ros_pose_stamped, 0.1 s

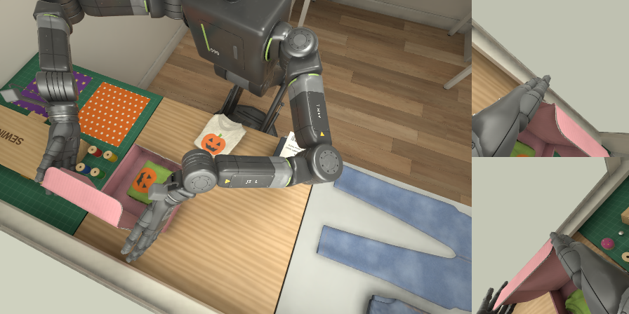R 649 -61 274, 25 93 -26, 82 -35 -46, 30, tips 56 104 74, 27 144 96, 4 154 101, -18 148 94, -41 127 77. L 664 96 274, 43 -86 -26, -73 -50 46, 29, tips 55 -104 74, 27 -143 97, 5 -153 102, -18 -145 97, -40 -124 84. Base. Camera 565 353 779, -30 -21 -93, -54 84 -1
right_pose: {position: {x: 0.6491, y: -0.0611, z: 0.2739}, orientation: {x: -0.730, y: -0.315, z: -0.376, w: 0.476}}
right_gripper: {position: 0.0303}
right_thumb: {thumb_x: 0.0557, thumb_y: 0.1037, thumb_z: 0.0742}
right_index: {index_x: 0.0268, index_y: 0.1439, index_z: 0.0963}
right_middle: {middle_x: 0.0043, middle_y: 0.1542, middle_z: 0.1012}
right_ring: {ring_x: -0.0180, ring_y: 0.1477, ring_z: 0.0939}
right_little: {little_x: -0.0406, little_y: 0.1272, little_z: 0.0772}
left_pose: {position: {x: 0.6639, y: 0.0962, z: 0.2739}, orientation: {x: 0.757, y: -0.239, z: 0.424, w: 0.437}}
left_gripper: {position: 0.0291}
left_thumb: {thumb_x: 0.0552, thumb_y: -0.1040, thumb_z: 0.0741}
left_index: {index_x: 0.0269, index_y: -0.1433, index_z: 0.0967}
left_middle: {middle_x: 0.0046, middle_y: -0.1530, middle_z: 0.1020}
left_ring: {ring_x: -0.0176, ring_y: -0.1447, ring_z: 0.0971}
left_little: {little_x: -0.0399, little_y: -0.1238, little_z: 0.0840}
base: {forward: 0.0000, left: 0.0000, turn_left: 0.000}

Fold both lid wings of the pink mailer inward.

right_pose: {position: {x: 0.6480, y: -0.0564, z: 0.2746}, orientation: {x: -0.725, y: -0.318, z: -0.375, w: 0.482}}
right_gripper: {position: 0.0305}
right_thumb: {thumb_x: 0.0557, thumb_y: 0.1036, thumb_z: 0.0743}
right_index: {index_x: 0.0269, index_y: 0.1435, index_z: 0.0967}
right_middle: {middle_x: 0.0039, middle_y: 0.1531, middle_z: 0.1016}
right_ring: {ring_x: -0.0170, ring_y: 0.1437, ring_z: 0.0989}
right_little: {little_x: -0.0396, little_y: 0.1251, little_z: 0.0802}
left_pose: {position: {x: 0.6559, y: 0.0871, z: 0.2738}, orientation: {x: 0.753, y: -0.240, z: 0.423, w: 0.443}}
left_gripper: {position: 0.0286}
left_thumb: {thumb_x: 0.0561, thumb_y: -0.1043, thumb_z: 0.0737}
left_middle: {middle_x: 0.0045, middle_y: -0.1530, middle_z: 0.1019}
left_ring: {ring_x: -0.0175, ring_y: -0.1447, ring_z: 0.0971}
left_little: {little_x: -0.0399, little_y: -0.1198, little_z: 0.0880}
